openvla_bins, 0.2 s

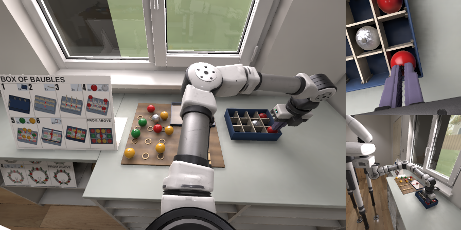R 429 50 637, 1 58 81, 100 3 -3, 6. Base. Head 16 45. Camera 559, 0 -71 -71

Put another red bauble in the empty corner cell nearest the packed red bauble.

129 134 134 128 128 128 16 128 128 128 128 128
